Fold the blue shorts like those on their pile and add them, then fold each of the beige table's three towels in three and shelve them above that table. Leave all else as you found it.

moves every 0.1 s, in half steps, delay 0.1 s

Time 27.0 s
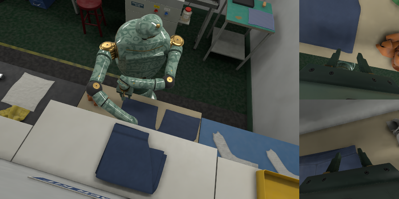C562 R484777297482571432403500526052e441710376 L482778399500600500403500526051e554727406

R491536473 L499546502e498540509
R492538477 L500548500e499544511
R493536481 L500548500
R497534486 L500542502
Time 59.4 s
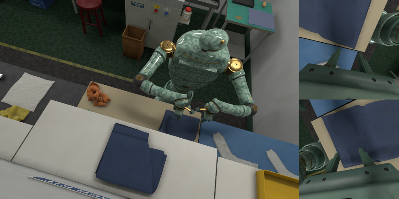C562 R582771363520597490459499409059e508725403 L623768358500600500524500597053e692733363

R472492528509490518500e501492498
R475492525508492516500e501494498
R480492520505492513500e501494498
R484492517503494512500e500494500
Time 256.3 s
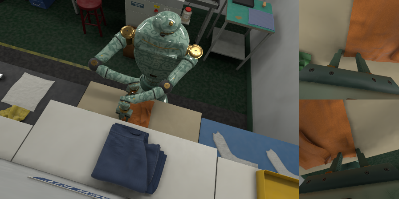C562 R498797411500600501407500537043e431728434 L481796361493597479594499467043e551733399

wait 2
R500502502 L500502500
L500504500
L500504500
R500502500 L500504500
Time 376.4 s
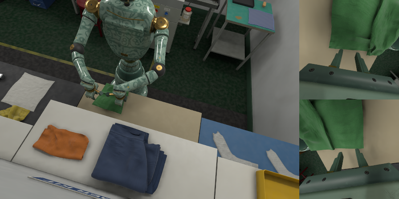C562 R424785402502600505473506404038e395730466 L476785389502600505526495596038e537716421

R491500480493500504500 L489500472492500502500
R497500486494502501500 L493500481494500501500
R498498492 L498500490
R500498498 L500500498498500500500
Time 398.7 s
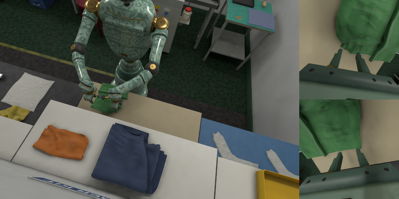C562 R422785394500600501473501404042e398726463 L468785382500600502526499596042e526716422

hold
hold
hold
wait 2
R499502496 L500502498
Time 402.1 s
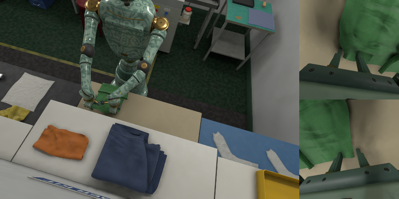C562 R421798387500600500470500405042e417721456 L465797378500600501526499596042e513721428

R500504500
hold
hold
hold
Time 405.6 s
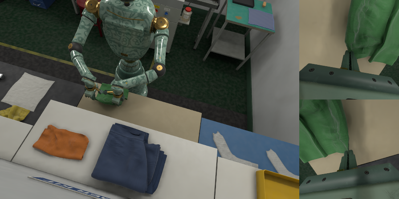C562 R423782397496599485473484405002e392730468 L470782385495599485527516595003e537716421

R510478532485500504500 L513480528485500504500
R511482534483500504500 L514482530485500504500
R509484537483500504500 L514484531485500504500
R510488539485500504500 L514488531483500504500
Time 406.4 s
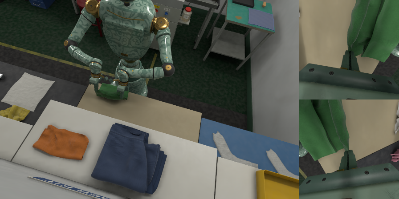C562 R427777413489591459476458413002e379736481 L476776399488591459525542587003e554716422

R511506536481500505500 L510506532481500505500
R511508536481500505500 L510510532481500505500
R511510536481500505500 L510510532481500507500
R509512535481500505500 L510512531481500505500e509522510
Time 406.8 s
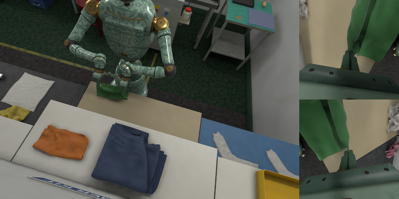C562 R429778419486584448478446419003e377739486 L478778405485584448523554581003e556719424

R510512532481500507500 L509512529481500505500e504522509
R510514532481500507500 L507516529481500505500
R508518531481500505500 L509518529479500505500
R508520531479500505500 L509520527479500505500
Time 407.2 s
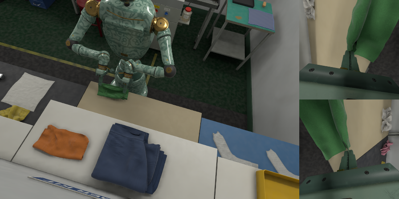C562 R432781426482575437480434427003e377744493 L479781411482575436520566572003e558724427

R509524529479500505500 L506522525481500507500
R509526529481500505500 L506526525481500507500
R507526527483500504500e505512519 L506526523481500505500
R506524523483500504500 L505524521483500504500
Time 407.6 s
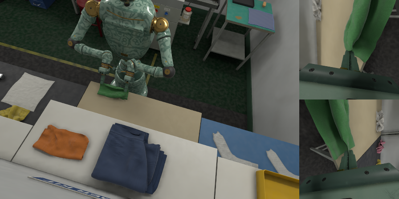C562 R434787433480563425483423439003e377749500 L481787417479563425517578560003e558734432

R504522517485500504500 L504522517485500504500
R503518514488500503500 L503518514488500503500
R504512509492500502500 L502512508492500502500
L501506506
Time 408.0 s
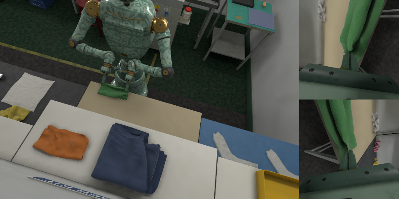C562 R434791436478556420485417446003e378751502 L482790420477556420515583554003e558738435

hold
hold
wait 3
L501500498
hold
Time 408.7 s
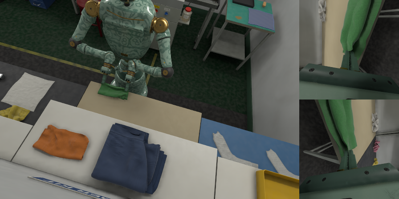C562 R434791436478556420485417447003e379751503 L482791420477555420515583553003e558739436

hold
hold
R499498502497502503511 L499496504496500501511
R499496504495502503518 L500494506494500501518
R502496508494500501500 L501496512494500501500
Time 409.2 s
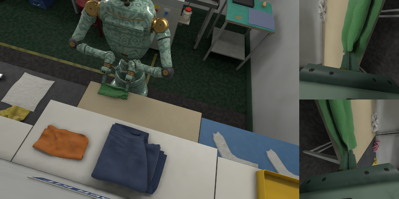C562 R434791436477555419485416447010e379751503 L482791420477554419515584552014e558739436

R505498513496500501505 L504498515496500501505
R506500515496500501500 L504498517e500508506
R506498517496500501506 L505498519496500501506e500508506
R504500517 L504500522e499510511
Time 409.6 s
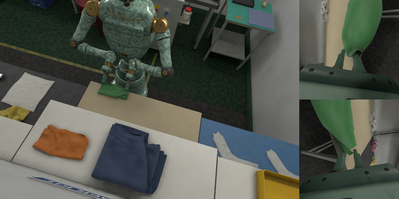C562 R435790439477552418486414450026e380753505 L483790423477552418514586550026e558741438

R505500519498500500506 L505500521496500501506
R507500519496500501500 L505500521
R506500517496500501506 L505502521498500500506
R507504519496500501500 L505502521496500501500
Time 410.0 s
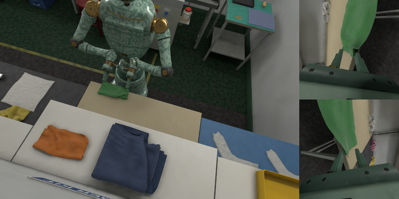C562 R436790442476550416487413452037e380754507 L484790427476550416514587548038e558744440

R507504519496500501506 L504504524496500501506
R506506517496500501500 L503504520496500501500
R505508511496500501503 L502506514496500501503
R503510505 L500510506496500501500
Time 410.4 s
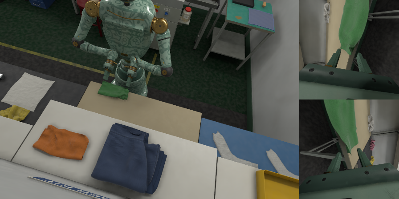C562 R438791446476547415487412454049e381755510 L484791432476548415513588546050e558747443

R504510501498500500500 L499512502
R502510500e506502492 L499510502498500500500
R502508500498500500500 L498508500
hold
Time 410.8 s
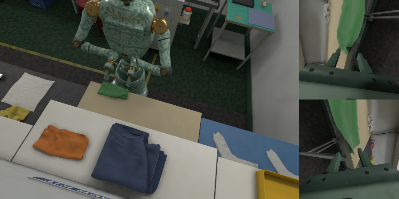C562 R438794447476546414488411456052e382756510 L484793433476545414513589544053e558748445

hold
hold
R500500498 L500500498
R497500495 L497500497498500500500
R496500491498500500500 L496500493
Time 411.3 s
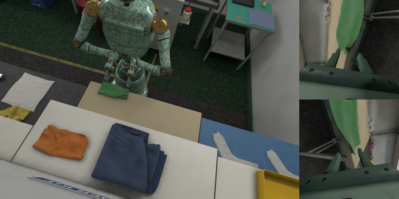C562 R439794447476545414488411456052e383756509 L484794432476545414513589543053e557749445

R495500487 L495500489e491494490
R497500486 L495500487e491492488
R497500486 L493500487499500502500e492494492
R496498485498500500500 L493498487
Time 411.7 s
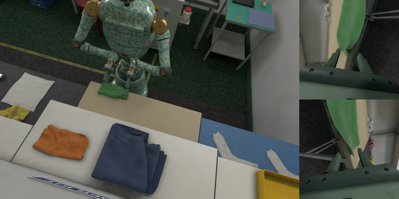C562 R438794444476544414488410457052e382755508 L483794430476544414512590543053e556748443

R496500485 L495498487
R496502485 L496500485
R496502485 L495502481500500500497
R496500485 L496502483500500500497
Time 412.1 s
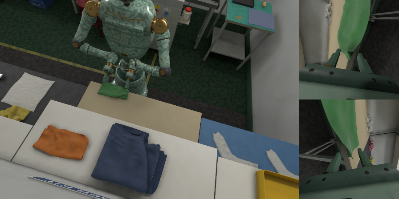C562 R437795441476544413488410458052e382755506 L482794427475544413511590542053e555746442

R496502485500500500492 L496502485500500500492
R495504489 L498504490
R497504497500500500489 L499504494500500500491
R500504500 L500504500
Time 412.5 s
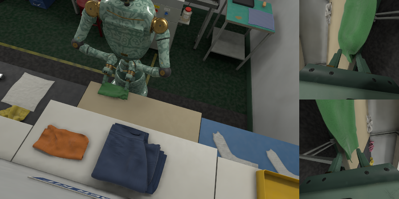C562 R436795437476544413488410458044e382754504 L481795424476544413511590542045e554745440

R502504501 L500504502
R500504502
R500502502
hold
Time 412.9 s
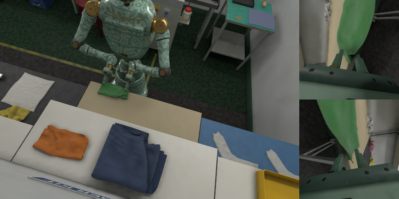C562 R436796437476544413488410458035e382754504 L481796424475544413511590542035e554745440

L500500500
R500498500500500500489 L500500500500500500488
hold
R500500502
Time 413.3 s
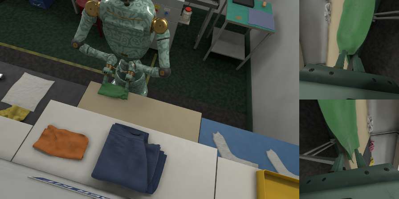C562 R436796437476544413488410458024e382754504 L481796424475544413511590542023e554745440

R500500502 L500500502
hold
R500500500500500500488 L500500500500500500488
L500500500
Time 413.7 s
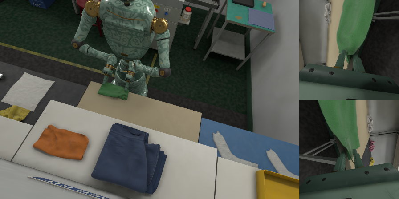C562 R436796438476544413488410458013e382754505 L481796424475544413511590542012e554745440

hold
hold
R500498500500500500493 L500500502500500500494
R500500500500500500493 L500500502500500500494
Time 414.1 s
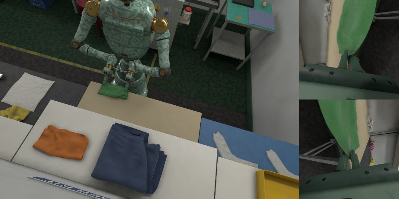C562 R436797438476544413488410458004e382754505 L481796424475544413511590542004e554745440

hold
R500500502
hold
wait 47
R500490502 L500490500
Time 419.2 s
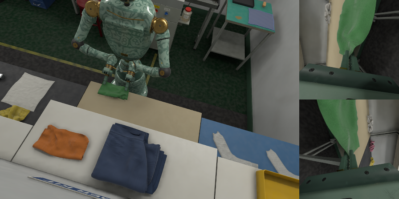C562 R436797438476544413488410458004e382754505 L481796424475543413511590542004e554745440

R500478502e497496495 L500478502
R500466500e495494495 L500466500e504492493
R499460496e493492496 L499458496500498498500e504488491
R497454488e492490494 L497454488
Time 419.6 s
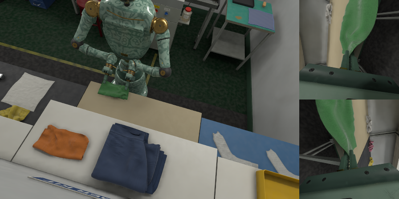C562 R436793438476544413488410458004e381754504 L481792424475544414511590542004e555745440

R493452479e491488488 L495452479500500500500
R491452471e490486484 L493452471
R490454469e491486482 L492454467
R490456468e493484479 L492456469
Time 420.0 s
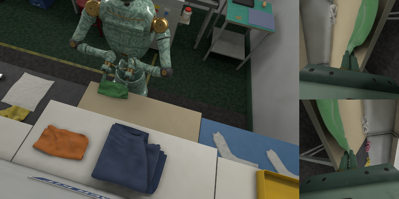C562 R435783434476544414488410458004e379751502 L480782420476544414512590543004e556740436

R490456469 L492456469
R490456468 L492458467
R489458466 L491460465
R489460466 L491460465
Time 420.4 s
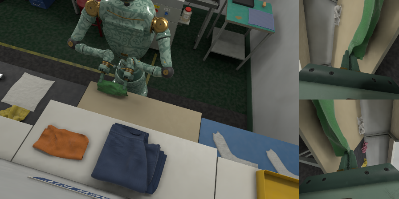C562 R432773427476544414488410458004e378748498 L478773413476544413512590542004e557735432

R490458468 L492460467
R492456469 L492458467e497468480
R490456469498500500500e494478475 L492456469e497468480
R491456471 L493454471498500500500e498470484
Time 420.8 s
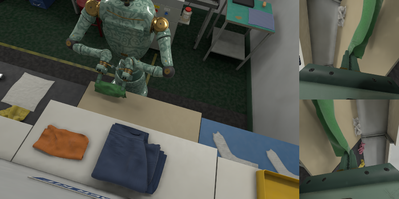C562 R430765419476544414488410458004e377744493 L476764406476544413512590542004e557729429

R491454471 L493454473
R492452475 L492454475
R490452476498500500500 L492452475498500500500
R490450476 L492452475
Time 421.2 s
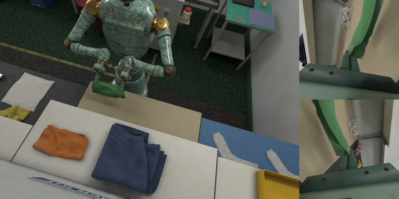C562 R428755413476544413488410458004e376740489 L475755399476544413512590542004e556723426

R490452478498500500500 L492452477
R493456479e497478482 L493454479e495470489
R494460483e497478482 L494460483498500500500e496472491
R495468489 L495470489
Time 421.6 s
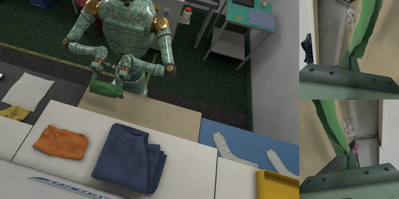C562 R426745408476543413489409459004e375736485 L473745394476543413512590541004e556717423

R496478493 L496480493
L499488496
R500496500
hold
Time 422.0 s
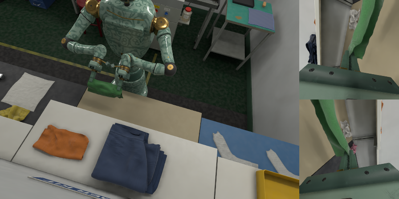C562 R425740406476543413488409459004e375734483 L472740392476542413511591541004e555714422

L500500502
hold
hold
hold
R506484499498498500500 L504484501500498500500
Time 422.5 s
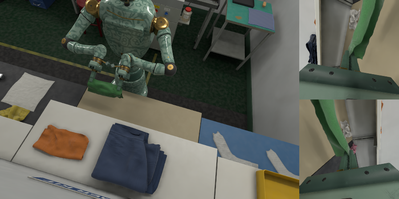C562 R425740406476542413488409459004e375734483 L472740392476542413511591541004e556714422

R511468495498496500500 L510466499500496500500
R516448492498494500500 L518448499498494500500
R520436489498494500500 L523436500498494500500
R524426488498492500500e515472463 L525426500498492500500e507468494
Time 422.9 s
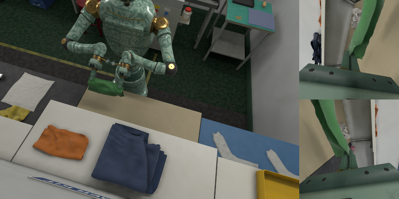C562 R428732404478541412490409460004e376732480 L475732392478542412510591540004e556712422

R526420487498492500500e517466461 L527420499498490499500
R526418487498492500500e519464460 L527418499496490499500
R525418485496492501500 L529418499496492501500
R525418485496490501500 L529418499498492500500
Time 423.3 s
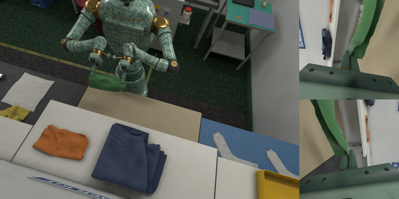C562 R434714401484540410493408461004e381724470 L481713392484540410507592539004e558703420

R526418487498490500500 L529418499498490500500
R526420487498492500500 L527418499498490500500
R524420488496492501500 L527420499498490500500e513424501
R524426490496492501500 L526428497498492499500e516416506
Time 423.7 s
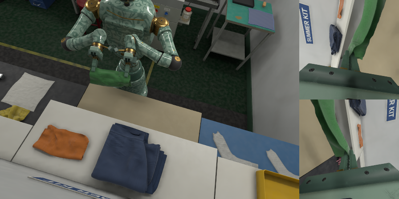C562 R439699398489539408496408462004e385717465 L486698392489539409505592539004e559695420

R520436491498492500500 L522436498498492499500e519422510
R515454492 L516452500498494500500e513440511
R509466496498496499500 L511466501e511460510
R506482499 L506484500500498500500e505482505
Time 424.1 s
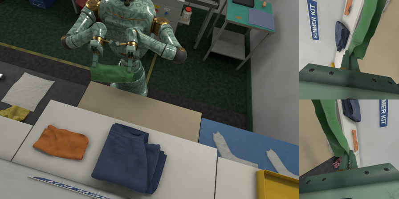C562 R442687396493538408498407462004e389708460 L491686392494538408503593538004e562679422

Le500492502
hold
hold
L500498502
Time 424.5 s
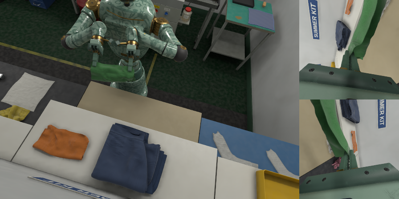C562 R443685396494537407497407463004e389707459 L491685392494538408503593538004e563677422

hold
hold
B501500499
B504500498
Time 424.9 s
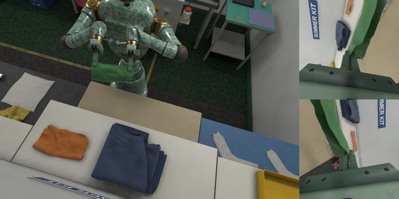C562 R443685396494537407497407463004e389707459 L491684392494538408503593538004e563676422

B507501496
B510502494
B513502492
B515502490
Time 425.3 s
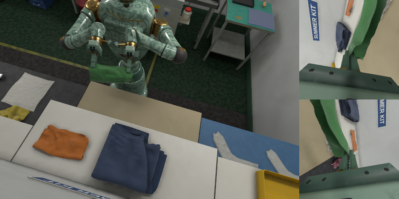C562 R441685393493537407497407463004e388707458 L489684388493538408503593538004e561677419

B518502489
B520502488
B522503487
B524503485
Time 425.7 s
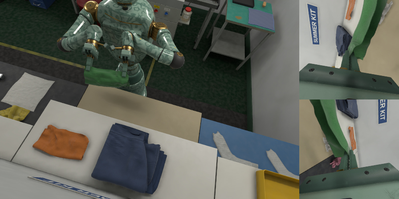C562 R435685387490537408496407463004e385707453 L483684380490538408505593538004e556677409

B525503484
B526503484
B527504484
B527504484
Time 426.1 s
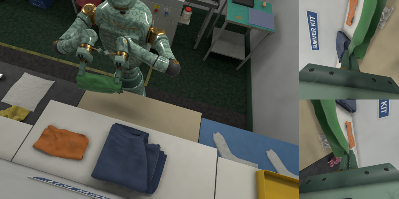C562 R426685378485537408494407464004e380707448 L474684370486538409506593537004e549677395

B527503484
B526503484
B525503484
B523503485
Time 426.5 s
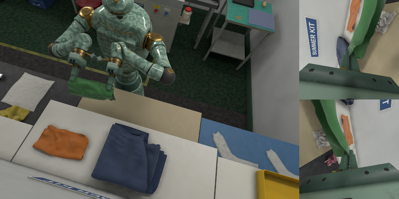C562 R418685370481537409492407464004e374707441 L465685359481538409508593537004e541677381

L500498502 B522503487
R500498502 B520502488
B518502489
B515502491
